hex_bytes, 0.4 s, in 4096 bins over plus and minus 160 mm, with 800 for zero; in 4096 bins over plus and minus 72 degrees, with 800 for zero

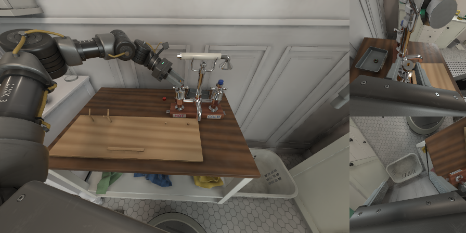R 462 186 225, 0 100 0, -96 0 28, 110. L 25 277 507, 81 54 -22, -26 0 -97, 38. Base. Head 16 44. Camera 458, 0 70 72, 100 0 0

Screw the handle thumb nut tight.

800800800800800800000815815803BE47F857CA7A800800800800800
